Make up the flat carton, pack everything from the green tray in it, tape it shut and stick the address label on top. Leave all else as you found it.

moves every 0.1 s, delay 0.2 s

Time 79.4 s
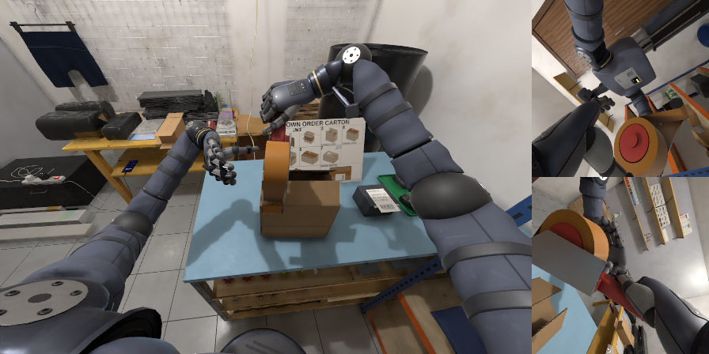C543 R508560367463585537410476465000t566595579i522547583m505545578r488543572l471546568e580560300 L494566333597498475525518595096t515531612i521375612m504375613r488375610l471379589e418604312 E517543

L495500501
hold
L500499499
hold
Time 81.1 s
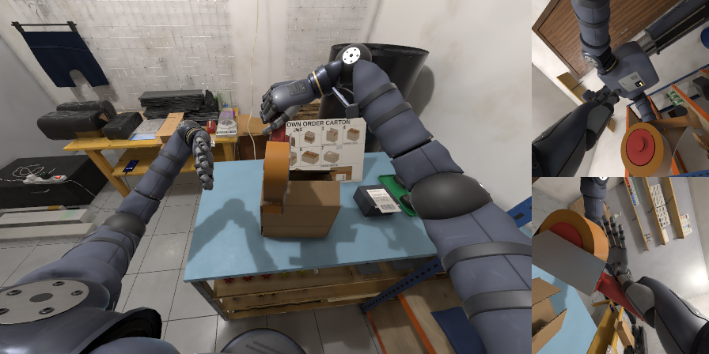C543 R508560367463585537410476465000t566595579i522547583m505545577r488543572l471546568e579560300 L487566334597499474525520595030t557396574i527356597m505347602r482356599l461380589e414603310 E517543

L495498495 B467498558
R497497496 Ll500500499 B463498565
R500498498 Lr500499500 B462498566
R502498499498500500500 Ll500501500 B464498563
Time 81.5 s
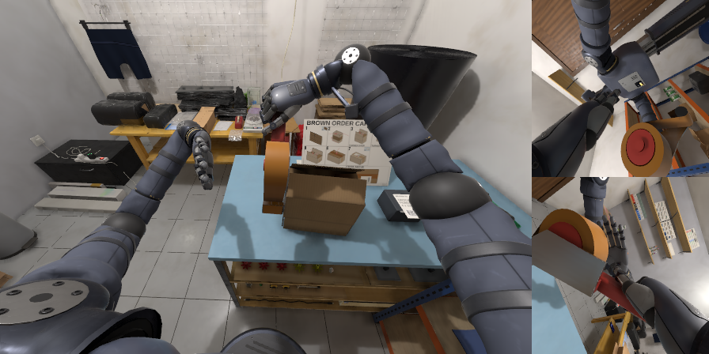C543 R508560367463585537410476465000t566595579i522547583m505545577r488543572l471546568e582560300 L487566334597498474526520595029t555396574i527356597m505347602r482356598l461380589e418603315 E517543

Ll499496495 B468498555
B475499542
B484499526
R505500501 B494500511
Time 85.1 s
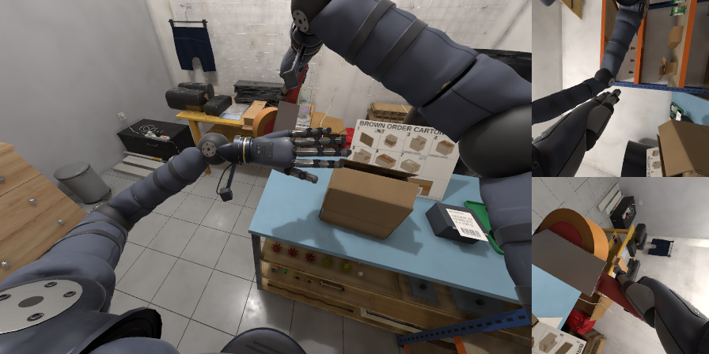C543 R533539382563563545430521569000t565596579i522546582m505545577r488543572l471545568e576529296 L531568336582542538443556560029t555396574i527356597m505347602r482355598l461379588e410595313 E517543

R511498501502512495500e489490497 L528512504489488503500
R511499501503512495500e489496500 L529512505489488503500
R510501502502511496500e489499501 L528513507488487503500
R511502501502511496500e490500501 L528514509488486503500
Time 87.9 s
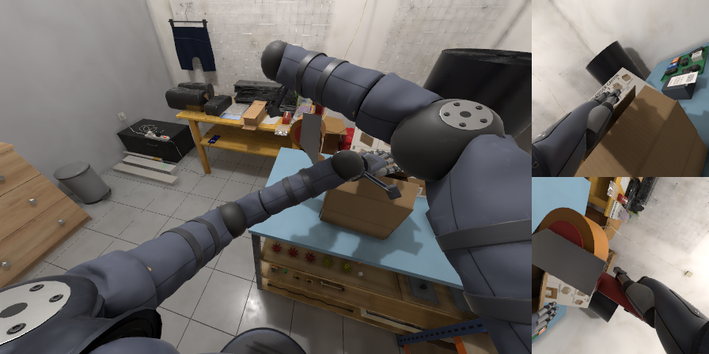C543 R557544381595530491504517598000t565596579i522546582m505545577r488543572l471545568e556531298 L587601354532592523426540446029t555396574i527356597m505347602r482355598l461379588e481600317 E517543

R499505499 L500505498
R499512500500499500500 L500512497500499500500e495501502
R499519501499499498500e505516505 L499521498e491502503
R498524501499499498500e504519505 L498526498500499500500e492507498
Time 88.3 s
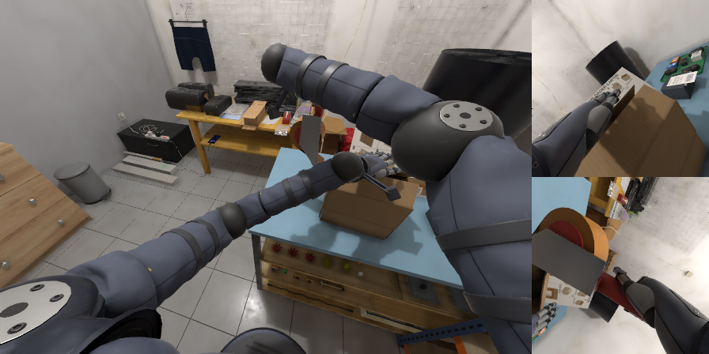C543 R557546381595530491504517598000t565596579i522546582m505545577r488543572l471545568e556532299 L587603353532592523426540446029t555396574i527356597m505347602r482355598l461379588e481601317 E517543

R498525500499499498500 L498528497
R499520499499499498500 L499525497
R500516499e502514504 L499525497
R501514500500500500500 L499528498l499499497
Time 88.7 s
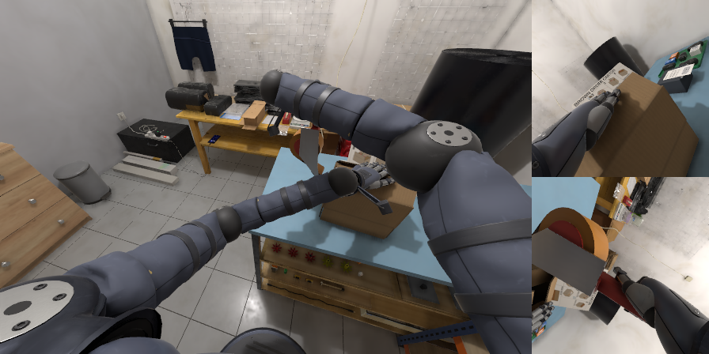C543 R556557382596525492503519598000t565596579i522546582m505545577r488543572l471545568e559538300 L587613352533591524427541446030t555396574i527355595m505347602r482355598l461378587e478604316 E517543

R502514500499500499500 L500526499i501503503
R502511499 L499525498i501503504l499498497
R501508499 L498522497t501501501i501504504l499499497
R501505499 L498519498499499502500t502502502i500504504r501503503l499499497
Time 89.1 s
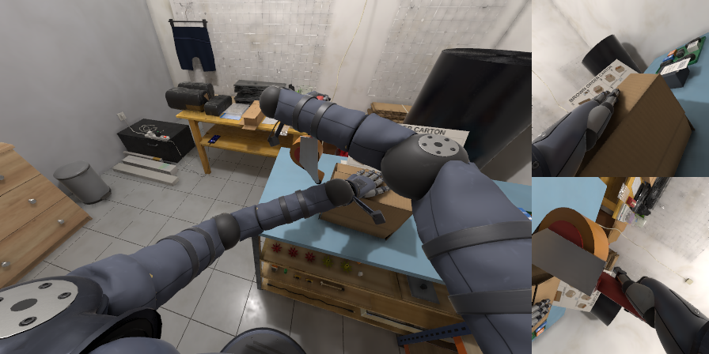C543 R556563382597523492503520598000t565596579i522546582m505545577r488543572l471545568e560543301 L587621352533591524427541446029t554395573i527355595m505346601r482355598l460378586e476608313 E517543

R501503500 Li500504504l499499497
R501501501500500500500 L499513500t503503503r500503502l499500497
Lt503503504i500504504m499502503r500502501l499499496
L498512500t502503504i500504505r500502502
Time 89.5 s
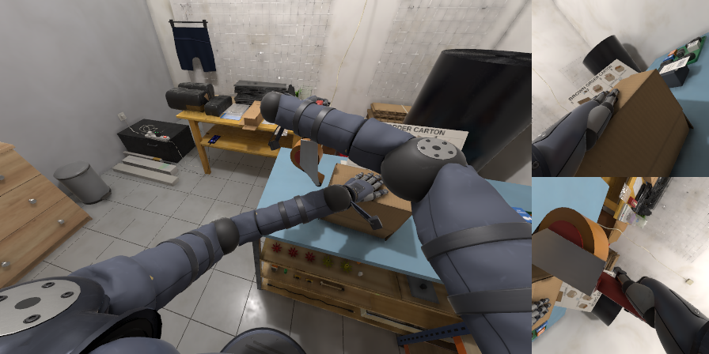C543 R557565382597522492504520598000t565596579i522546582m505545577r488543572l471545568e561545302 L587624352535590526428543446029t553394572i527356596m505345600r482354596l460377585e476610312 E517543

Lt503503504m499503504r500502502l500500499
Lt504504503r500501501l501501503
Lt505504503r500502503
R500500502 Lm500504504r500505506
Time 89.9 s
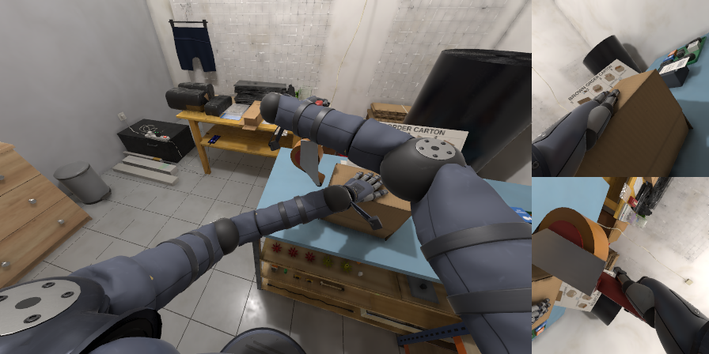C543 R557565382597522492504520598000t565596579i522546582m505545577r488543572l471545568e560545302 L587624351535590525428543445030t553395574i527356595m504345600r482354595l459376582e476611312 E517543

Lt503503503i500505506m500504505r500504505
Lt503503503m499505505r500503504
Lm499505506r500503504l500501502
hold
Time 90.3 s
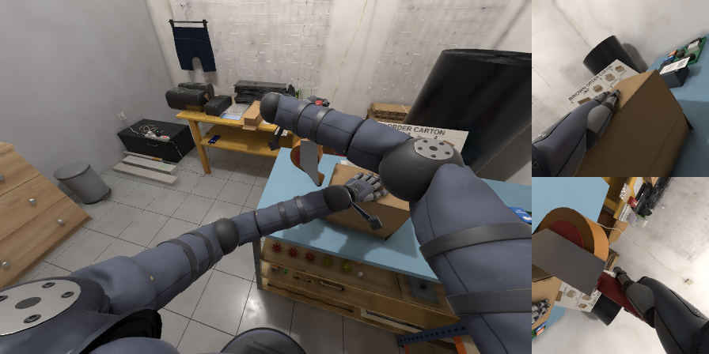C543 R557565382597522492504520598000t565596579i522546582m505545577r488543572l471545568e560545302 L587624351535590526428544445030t553396574i527356596m505345600r482354596l460377584e476611312 E517543

R502500499 Lr500504504l500501501
R505500496 Lt504502502r500504504l500500499
R508499493500499500500 Li500504504r500504504l500500499
R511498489499498499500 Lt505503502l500500501
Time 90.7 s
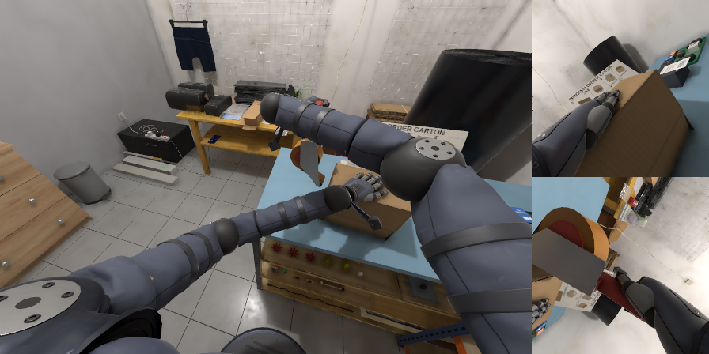C543 R557565381597522492504520598000t565596579i522546582m505545577r488543572l471545568e561545302 L587624351535590526428544446030t554396575i527356597m505346601r482355597l460377585e476611311 E517543

R512499487499498499500 Lt505504502r500504505l500500501
R513499487499499499500 Lt505504502
R512497488499499499500 Lt506504502l500499499
R511493490498499498500i500498496l500500498 Lt507504501i499504505l500500499
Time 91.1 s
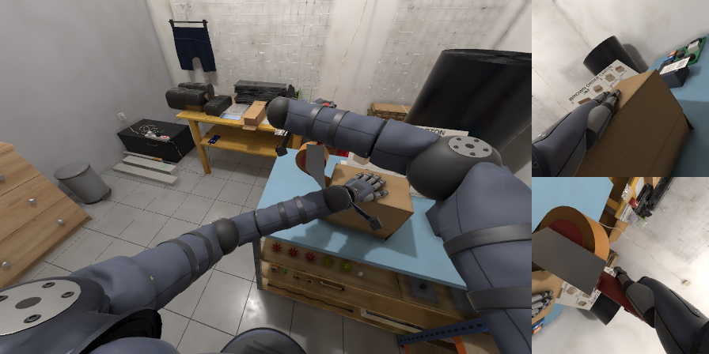C543 R561565376598520495501521598000t565596578i522546581m505545577r488543571l471545568e570544301 L587624351535590526428544446030t554396575i527356597m505346601r482354597l460377585e476611312 E517543

R510489494 Lt508504501
R508485497 Lt508504501m498505505
R506484499i500498496 Lt502502502
R505483500 Lt500501502m498505505r499505505
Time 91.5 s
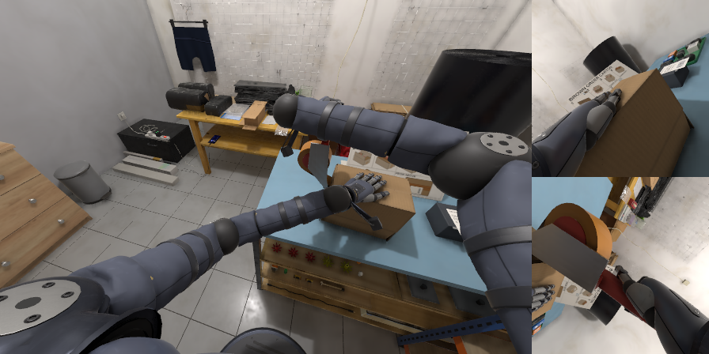C543 R564562373598521497499520598000t564598576i522545580m505545576r488543572l471545568e577542300 L587624351536590526428544446031t557397574i528356597m505346601r483355597l460377585e476611311 E517543

R505485500m500499495 Lt498501502i498505504m498506506
R505488500 Lt498500502m498506506
R505493501 Lt497500503i498504504
R504497501 Lt496500503i499505505
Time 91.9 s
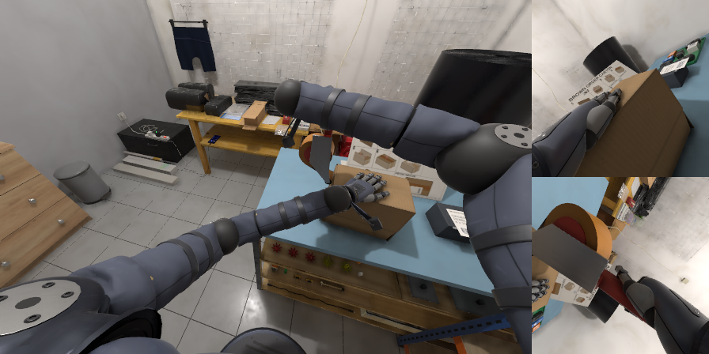C543 R564555373597522496499520598000t564598576i522545580m505545576r488543572l471544568e577538299 L588624351536590526428544446031t557397574i527357597m504346601r482355597l460377585e476611312 E517543

Lm499506507
Rl500500498
R505499500 Li499505506
R505498500498500496500
R506496499499500497500l500500497 Li500505505
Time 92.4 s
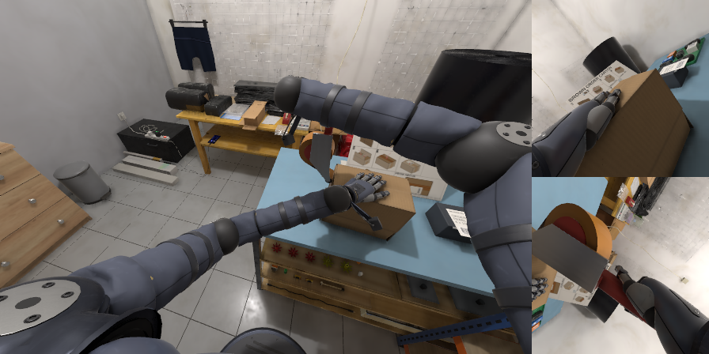C543 R564554373598522496499520598000t565598576i522545580m505544576r488543572l471544568e576538299 L588624351536590526428544447030t556397574i526357597m504346602r482355597l460377585e476611312 E517543

R507493497499500498500 Li500504504
R509490496499500500500r500500496 Lm500506506r501504505
R511491496500500501500i500499496 Li500504505
R513495496500500502500
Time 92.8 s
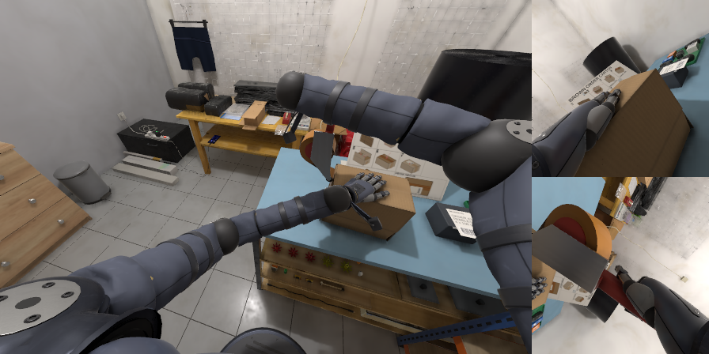C543 R565551372597524497499519598000t564598577i522544580m505544576r489542571l472544567e577537299 L588624351536590526428544447030t556397574i526357597m504346602r482355597l460377585e476611312 E517543

R514497496500500504500m500500495r500500496e514495495 Li501504505r501504504
R515499496501500504500l500500498e516496494 Li501504504
R515501496501500504500 Li501503504
R514503497500500504500 Lm500506507
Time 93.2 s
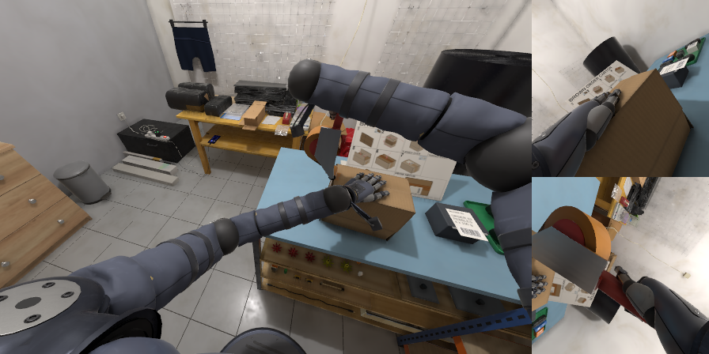C543 R569549370595531497498516599000t565597577i522544580m505544576r489542571l472544567e583535297 L587624351536590526428544446030t556397574i526357597m504347602r482355597l460377585e476611312 E517543

R513504497500500504500l500500498 Lt497500502i501503503r501504505
R513504497501500503500i500499495 Li501504504m501507507
R514505497501500504500 Lm501506507
R514505497501500504500m500500495r500500496 Lt497500501i501503503m501507507r501503504
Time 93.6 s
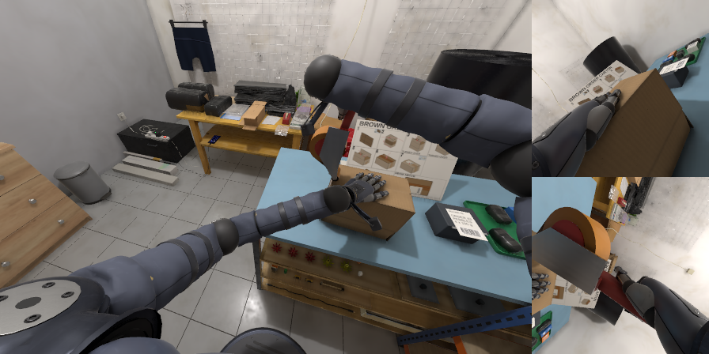C543 R575550368593537498496514599000t565597578i522544580m505544576r489542571l472543567e590535295 L587624351535590526428544446030t556397575i526356597m504346602r482355597l460377585e476611312 E517543

R516505496502501504500i500499495l500500498 L498511501t497499500r501503503
R519506495502501505500 L499508499m500506506r501504504
R522506495501500505500 L499505497497498504500i500503502m500506506
R523506494501500505500 L500503496497498504500t502500499i500503501
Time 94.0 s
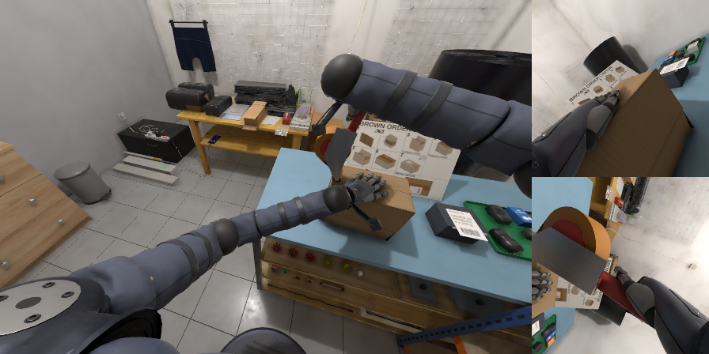C543 R580551366591542499496511599000t565597578i521544580m505544576r489542570l472543567e597537292 L587624351535590526428544446030t553396575i527357597m505347602r483355598l460377585e476611312 E517543

R522506493502500504500e521503487 L500502496497498504500t503500499i500502500
R521506493502500504500 L500500496t503500499i500501499r500502501
R521506492502500504500 L500497495498499502500i500502499m500504504r500502500e502495504
R522506492502500504500 L500496495i499500500e501493506
